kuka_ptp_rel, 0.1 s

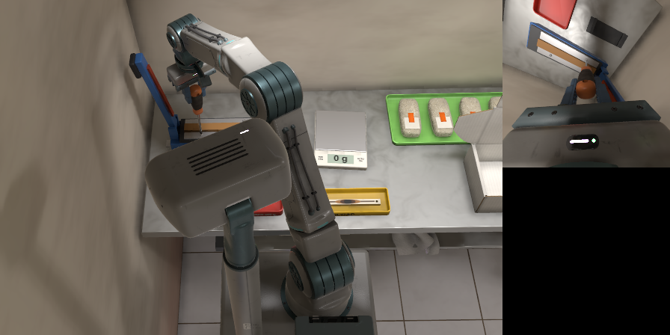R joints -23 32 11 84 -6 63 2, 551 289 1102, 2 1 -100, -54 84 0, 31. Torso joints 589. Base. Camera -448 110 2315, 54 2 -84, 0 -100 -3

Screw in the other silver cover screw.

PTP_REL {A1 -1.79, A2 -0.14, A3 -2.71, A4 0.10, A5 1.69, A6 -0.24, A7 11.29}
GRIP(21.6)
